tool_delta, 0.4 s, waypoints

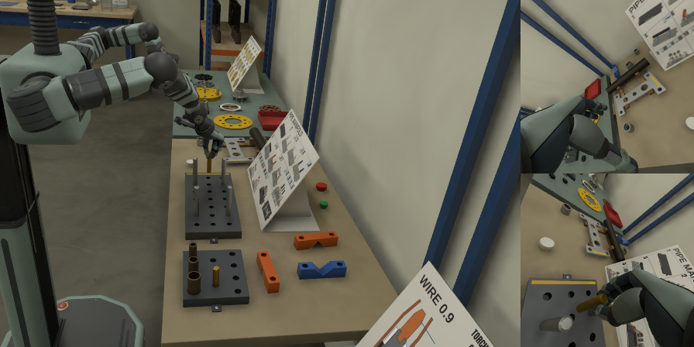R -118 670 1394, -4 100 -3, 63 5 77, 5, tips 13 28 104, 21 50 106, 5 41 104, -8 36 47. L -256 556 1661, 0 100 0, -83 0 -56, 81, tips 13 10 103, 18 -89 104, 3 -89 105, -11 -90 102. Base. Camera 808, 4 46 89, 100 -8 0

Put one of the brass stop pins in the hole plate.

R524525529500500496495t503511497i498489496m500499499r500500500 L501500500500500500500 B500500500
